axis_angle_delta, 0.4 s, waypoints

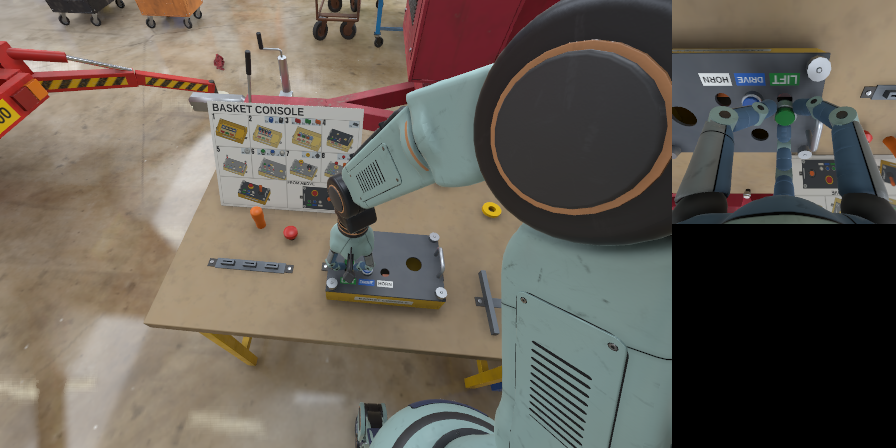R 353 213 101, 0 0 -100, 50 87 0, 23, tips 0 -18 146, 17 10 146, -17 10 146. Base. Camera 41 217 701, 57 5 -82, 10 -100 0

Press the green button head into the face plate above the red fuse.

position: 0.0 0.0 -1.6; rotation: 0.92 0.21 0.32 0.1; gripper: 0.8; thumb: 0.0 1.8 -0.9; index: -2.3 -1.3 -1.4; middle: 2.3 -1.4 -1.4
base: 0.0 0.0 0.0
